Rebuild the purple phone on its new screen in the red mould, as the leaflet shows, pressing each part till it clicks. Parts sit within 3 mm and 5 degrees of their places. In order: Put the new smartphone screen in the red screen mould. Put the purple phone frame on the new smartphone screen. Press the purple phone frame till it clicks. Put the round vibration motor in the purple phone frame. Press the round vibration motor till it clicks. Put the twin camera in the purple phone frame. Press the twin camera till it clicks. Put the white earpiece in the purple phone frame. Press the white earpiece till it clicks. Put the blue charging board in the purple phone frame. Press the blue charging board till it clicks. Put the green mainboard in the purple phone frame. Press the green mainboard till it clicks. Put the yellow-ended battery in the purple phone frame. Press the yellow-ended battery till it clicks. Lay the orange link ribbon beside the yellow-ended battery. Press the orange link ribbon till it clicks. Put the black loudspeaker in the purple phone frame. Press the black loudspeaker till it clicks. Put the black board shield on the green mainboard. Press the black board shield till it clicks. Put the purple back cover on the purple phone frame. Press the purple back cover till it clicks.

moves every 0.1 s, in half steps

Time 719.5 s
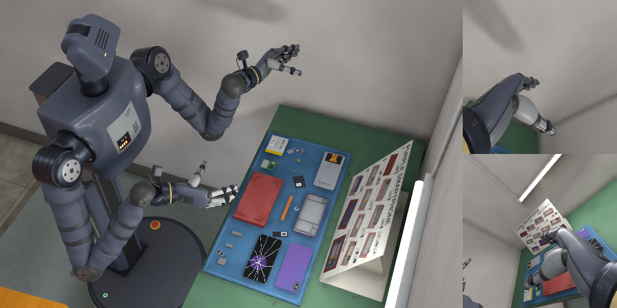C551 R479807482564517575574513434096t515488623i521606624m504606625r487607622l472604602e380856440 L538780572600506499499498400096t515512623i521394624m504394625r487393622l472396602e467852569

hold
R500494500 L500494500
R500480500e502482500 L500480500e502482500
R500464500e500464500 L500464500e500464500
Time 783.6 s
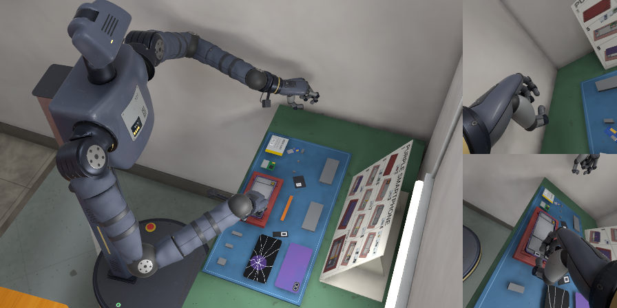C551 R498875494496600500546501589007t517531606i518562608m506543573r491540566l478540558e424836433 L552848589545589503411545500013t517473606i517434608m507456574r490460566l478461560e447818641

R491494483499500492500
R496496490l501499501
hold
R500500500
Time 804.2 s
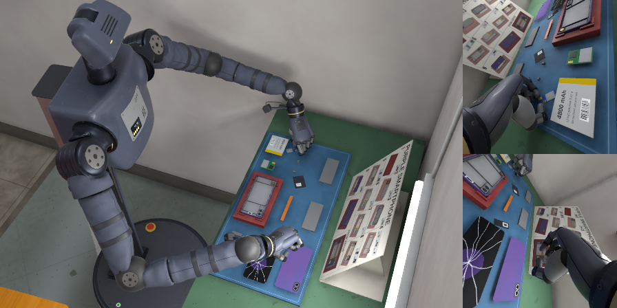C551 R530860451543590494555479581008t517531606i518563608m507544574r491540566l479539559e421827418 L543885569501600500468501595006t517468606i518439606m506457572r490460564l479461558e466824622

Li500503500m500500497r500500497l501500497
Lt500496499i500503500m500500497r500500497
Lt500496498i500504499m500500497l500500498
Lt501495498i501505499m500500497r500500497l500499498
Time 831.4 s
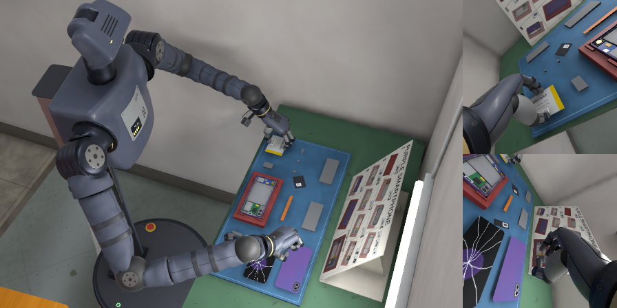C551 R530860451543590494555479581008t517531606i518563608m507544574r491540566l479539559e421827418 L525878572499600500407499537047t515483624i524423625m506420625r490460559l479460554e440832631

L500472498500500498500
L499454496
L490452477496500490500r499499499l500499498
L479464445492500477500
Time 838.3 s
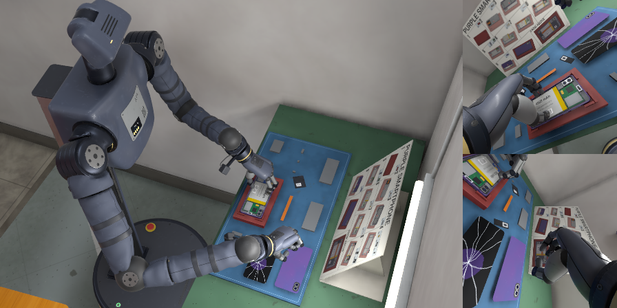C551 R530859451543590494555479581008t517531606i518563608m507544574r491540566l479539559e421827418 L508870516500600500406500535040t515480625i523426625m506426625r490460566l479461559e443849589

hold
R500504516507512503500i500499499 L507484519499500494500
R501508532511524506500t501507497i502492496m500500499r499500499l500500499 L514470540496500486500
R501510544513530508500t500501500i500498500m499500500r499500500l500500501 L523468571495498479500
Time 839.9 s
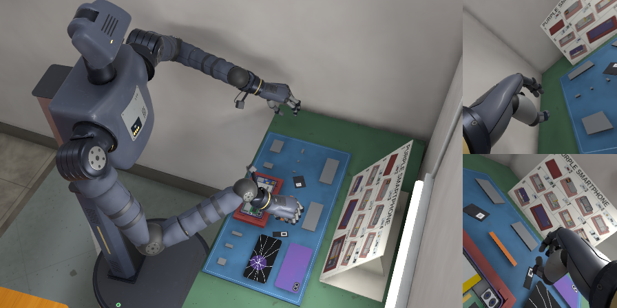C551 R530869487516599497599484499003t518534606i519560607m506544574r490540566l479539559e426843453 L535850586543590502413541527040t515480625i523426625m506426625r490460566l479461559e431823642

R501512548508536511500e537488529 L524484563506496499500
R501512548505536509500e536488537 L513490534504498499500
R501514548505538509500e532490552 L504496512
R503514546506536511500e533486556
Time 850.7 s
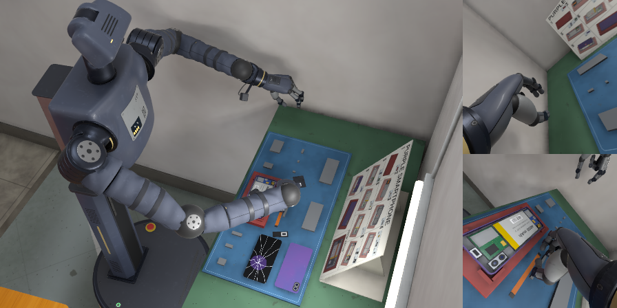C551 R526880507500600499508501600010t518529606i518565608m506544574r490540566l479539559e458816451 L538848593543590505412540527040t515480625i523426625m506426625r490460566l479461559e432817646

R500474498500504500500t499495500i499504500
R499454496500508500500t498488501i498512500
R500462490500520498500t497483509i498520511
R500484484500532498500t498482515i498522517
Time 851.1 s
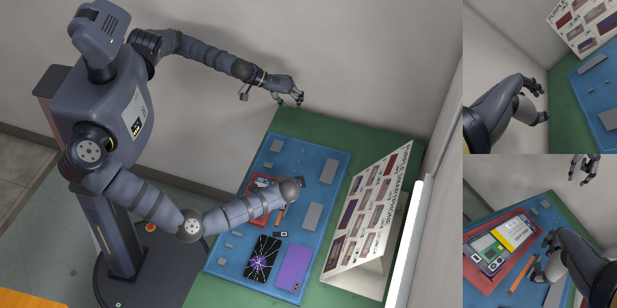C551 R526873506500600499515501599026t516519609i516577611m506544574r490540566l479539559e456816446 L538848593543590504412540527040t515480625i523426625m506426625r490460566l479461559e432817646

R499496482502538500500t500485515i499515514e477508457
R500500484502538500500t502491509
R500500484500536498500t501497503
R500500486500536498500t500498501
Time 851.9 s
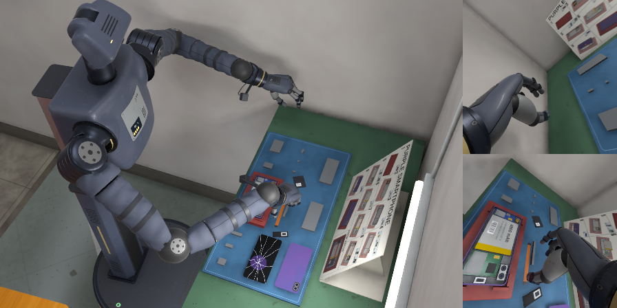C551 R526873499501600499566500575051t515502624i515592625m506544574r490540566l479539559e447819434 L538848593543590504412540527040t515480625i523426625m506426625r490460566l479461559e432817646

R500500484502538498500
R500500484500538500500
R500500484500538500500
R502500484500538498500
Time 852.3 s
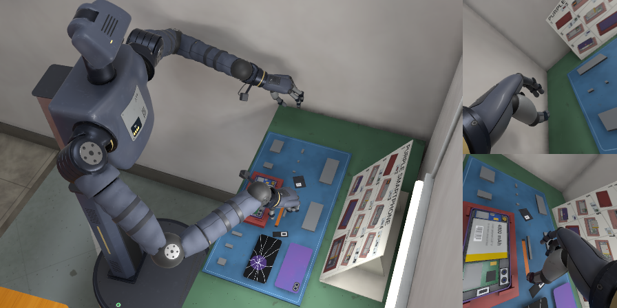C551 R526873496502600499584499554051t515502624i515592625m506544574r490540566l479539559e443823433 L538848593543590505412540527040t515480625i523426625m506426625r490460566l479461559e432817646

R502502484500538498500
R502500486502538500500
R500500486502536500500
R500500484500536498500
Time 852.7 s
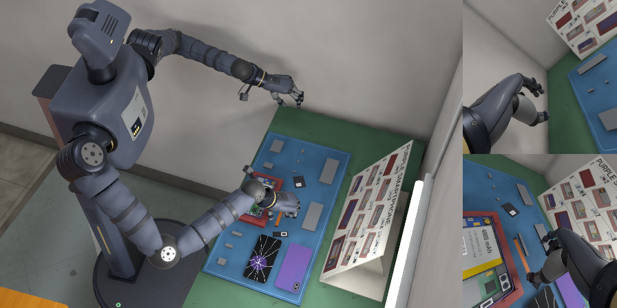C551 R527873492503600500596498529051t515502624i515592625m506544574r490540566l479539559e440827434 L538848593543590505412540527040t515480625i523426625m506426625r490460566l479461559e432817646

R500500484500538498500
R500500484500538500500
R502500484500538500500
R502500484502536498500
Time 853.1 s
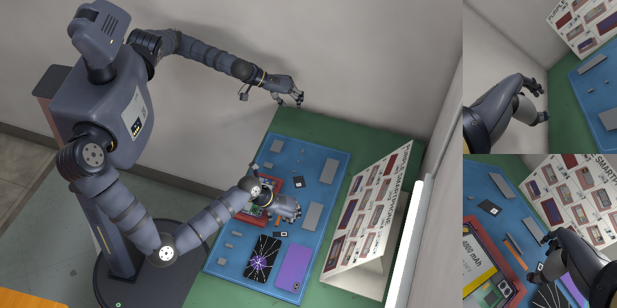C551 R527873489503600499600497501051t515502624i515592625m506544574r490540566l479539559e438830438 L538848593543590505412540527040t515480625i523426625m506426625r490460566l479461559e432817646

R500500484502536498500e498508514
R500500484500538498500
R500502486500536500500
R500508486500532500500
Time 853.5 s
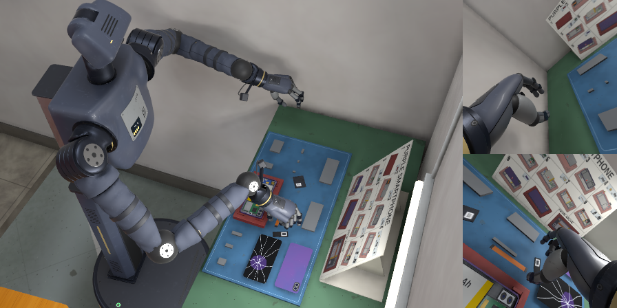C551 R527873485504600499596496473051t515502624i515592625m506544574r490540566l479539559e437833442 L538848593543590505412540527040t515480625i523426625m506426625r490460566l479461559e432817646

R500520490500522498500
R499534494500512500500
R500534498
R500524500
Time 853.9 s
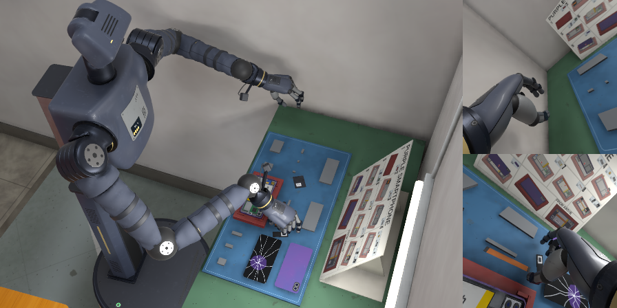C551 R527879484504600499593496463051t515502624i515592625m506544574r490540566l479539559e436835445 L538848593543590505412540527040t515480625i523426625m506426625r490460566l479461559e432817646

R500512502
R500504500
R506502497
R511502494
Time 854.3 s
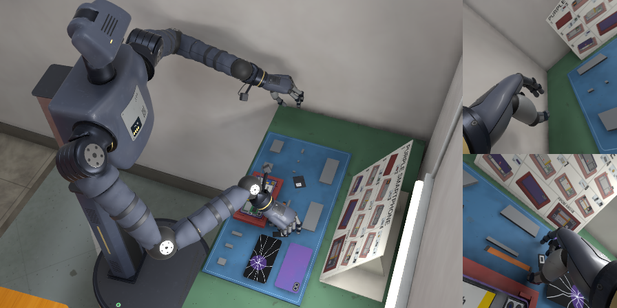C551 R527880484504600499593496463051t515502624i515592625m506544574r490540566l479539559e437835446 L538848593543590505412540527040t515480625i523426625m506426625r490460566l479461559e432817646

R514500496
R514500496t500503501
R514500496t500503501
R514500496
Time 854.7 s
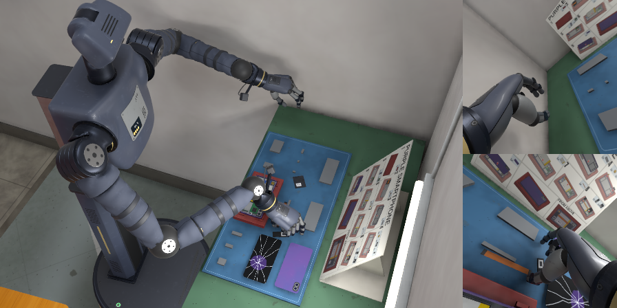C551 R530880483504600499593496463052t515500624i515592625m506544574r490540566l479539559e438834446 L538848593543590505412540527040t515480625i523426625m506426625r490460566l479461559e432817646

R514502496t500504500
R512502496
R508502497
R504500497
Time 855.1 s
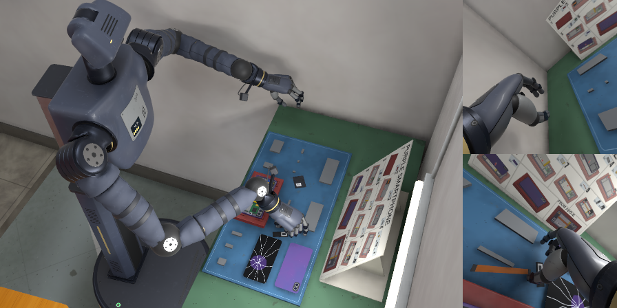C551 R532880482504600499593496463051t515502624i515592625m506544574r490540566l479539559e440833447 L538848593543590505412540527040t515480625i523426625m506426625r490460566l479461559e432817646

R500494498
R498486500t500503500
R498480500t500500501
R498478500t500498500
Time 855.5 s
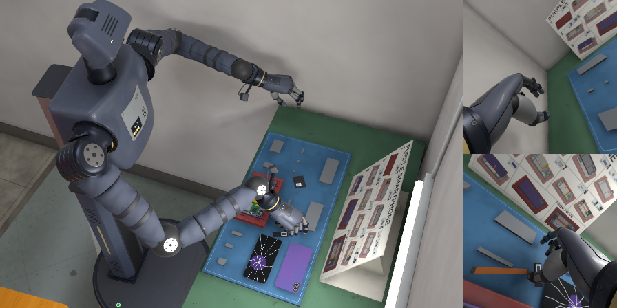C551 R532878482504600499593496463048t515504624i515592625m506544574r490540566l479539559e440833446 L538848593543590505412540527040t515480625i523426625m506426625r490460566l479461559e432817646

R498484500
hold
R500500500
hold
Rt500502499i500496497
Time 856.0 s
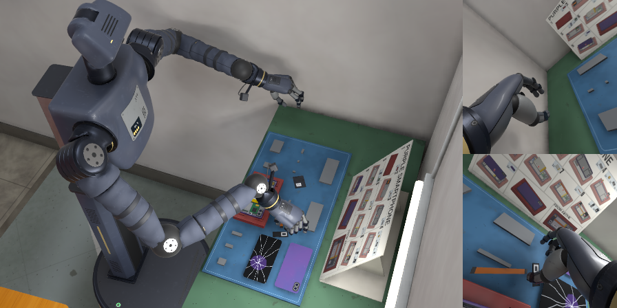C551 R532876482504600499593496463051t515502624i515592625m506544574r490540566l479539559e440833446 L538848593543590505412540527040t515480625i523426625m506426625r490460566l479461559e432817646

R494500503500494500500t501508494i501487483e500496490
R491500505500488500500t501512485i501488483
R488500504500486502500t500510484i501491487
R488500504500486502500t500509488i501491496
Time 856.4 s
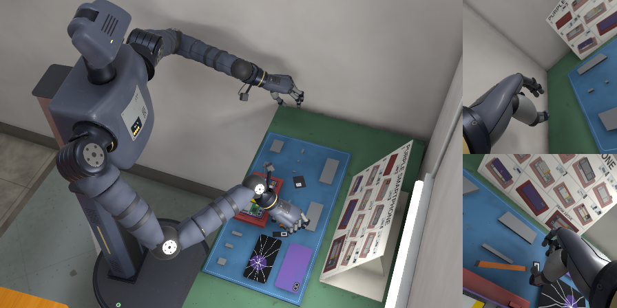C551 R530876483504600499595496469031t516514612i516577608m506544574r490540566l479539559e439832443 L538848593543590505412540527040t515480625i523426625m506426625r490460566l479461559e432817646

R489500506500484502500t501511495i502489500
R488500504500484502500t501510498i501488500
R488500504500486502500t501510499i501493500
R489500506500486502500i501495500
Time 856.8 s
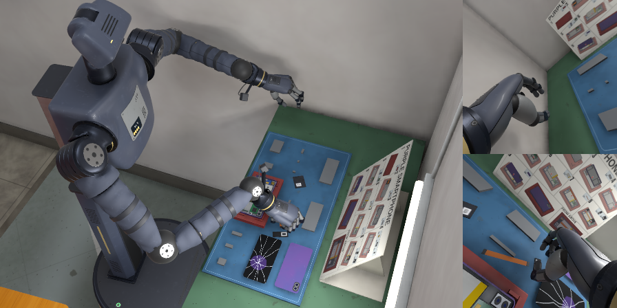C551 R528876484502600499598497480013t517526606i518564608m506544574r490540566l479539559e438832441 L538848593543590504412540527040t515480625i523426625m506426625r490460566l479461559e432817646

R487500506500486502500t501504500i501497500
R488500504500484502500t500502500i500497499
R489500506502484502500t501507496i502487494m500500498r500501498l500500498
R490500504502486502500t500502500i500499500m500500501r500501500l500500501
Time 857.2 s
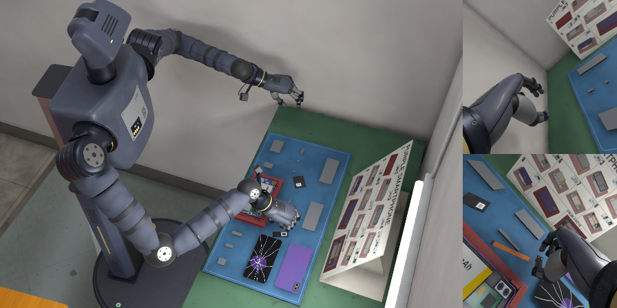C551 R525876485501600500600499492004t517532605i519558606m506544573r490540566l479539559e436831438 L538848593543590504412540527040t515480625i523426625m506426625r490460566l479461559e432817646

R490502504500490502500t501506498i501495498m500500499r500500499l501500500
R494504503500494500500t500499502i499506503m500500501r500500501l500500501
R498506502
R500508500r500500501
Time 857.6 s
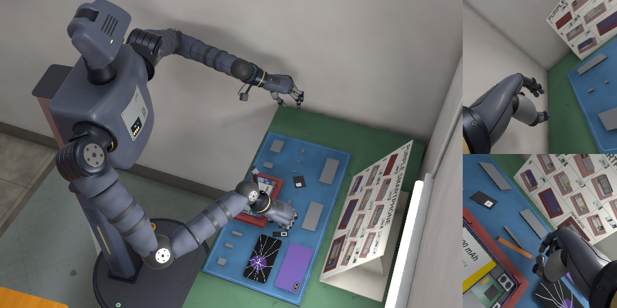C551 R524877486501600500600499497002t518534606i519559607m506544574r490541566l479539559e435831437 L538848593543590505412540527040t515480625i523426625m506426625r490460566l479461559e432817646

R500508500
R500508500
R500508500
R500506500
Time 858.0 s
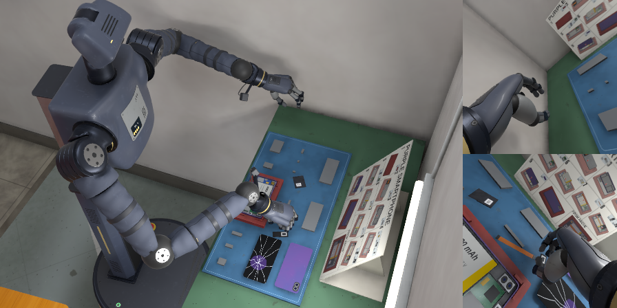C551 R524879486501600500600499497004t518533606i518560608m506544574r490540566l478539560e435832437 L538848593543590505412540527040t515480625i523426625m506426625r490460566l479461559e432817646

R500504500
hold
hold
hold
hold
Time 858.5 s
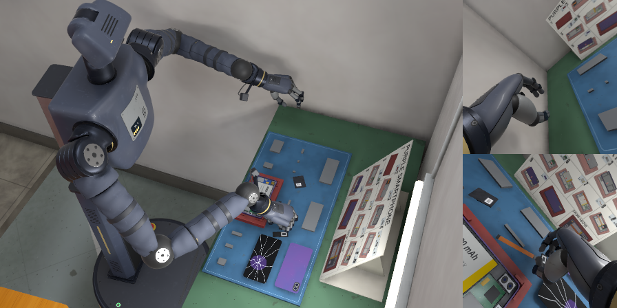C551 R524879486501600500600499497004t518533606i518560608m506544574r490540566l478539560e435832437 L538848593543590505412540527040t515480625i523426625m506426625r490460566l479461559e432817646

R500516498500498502500
R501532496
R502534498498498500500
R500524500
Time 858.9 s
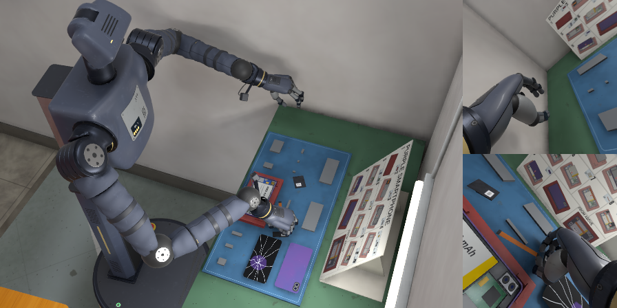C551 R525885486500600500600500498004t518533606i518560608m506544574r490540566l478539560e435833438 L538848593543590505412540527040t515480625i523426625m506426625r490460566l479461559e432817646

R500512500
hold
hold
Rt500504500i500497501
Rt500505500i500496501
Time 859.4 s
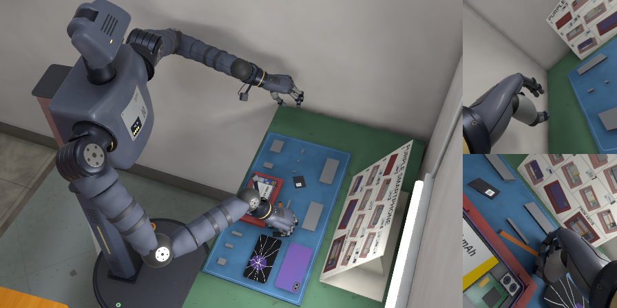C551 R525885486500600500600500498003t518534606i518560607m506544574r490540566l478539560e434833439 L538848593543590505412540527040t515480625i523426625m506426625r490460566l479461559e432817646

R498504498500500502500
Ri501495500
Rt500497500i500499500
Rt500499499i500498499m500500498r500500498l501500498
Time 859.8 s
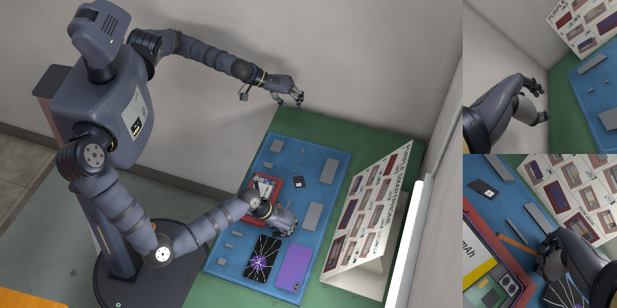C551 R525885486500600500600500498000t518537607i519557608m506544574r490540566l478539560e435833439 L538848593543590505412540527040t515480625i523426625m506426625r490460566l479461559e432817646

Rt500501499i500497499m500500497r500500497
Rm500500497l501500497
Rm500500497r500500497
Rm500500497l500501498
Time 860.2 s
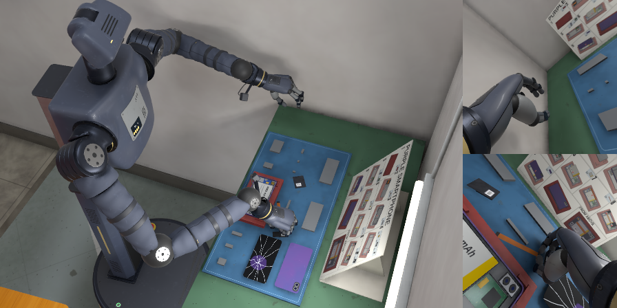C551 R525885486500600500600500498000t518536606i518557608m507544570r490540563l479539557e435833439 L538848593543590504412540527040t515480625i523426625m506426625r490460566l479461559e432817646

Rr500501498
hold
R496504499l500500499
R496502499
R498498498
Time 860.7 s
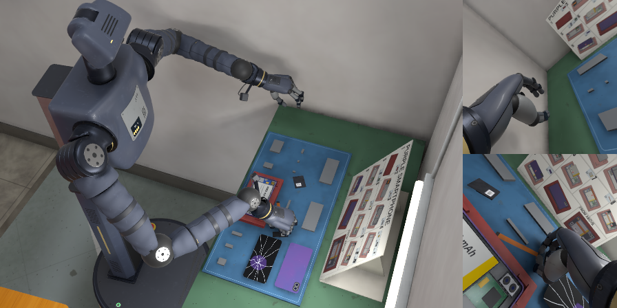C551 R525885486500600500600500498000t518536606i518557608m507544568r490541561l479540555e434833438 L538848593543590504412540527040t515480625i523426625m506426625r490460566l479461559e432817646

R498496498t500502499
R500488498
R500480500
R500474500
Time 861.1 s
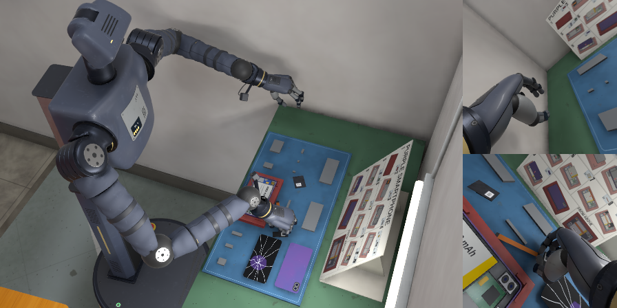C551 R524883485500600500600500498000t518536606i518557608m507544568r490541561l479540555e435833438 L538848593543590505412540527040t515480625i523426625m506426625r490460566l479461559e432817646

R500470500e506490489
R500480500e507490491
hold
R500500500
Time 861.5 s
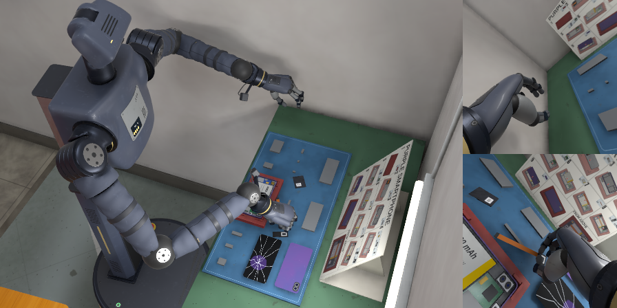C551 R524879485500600500600500498000t518536606i518557608m507544568r490541561l479540555e436831436 L538848593543590505412540527040t515480625i523426625m506426625r490460566l479461559e432817646

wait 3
Lt500501500i500498501m500501500
Lt500508501i499490502m499510495
Lt500519501i496479501m499522480
Lt500526499i494474498m500528461
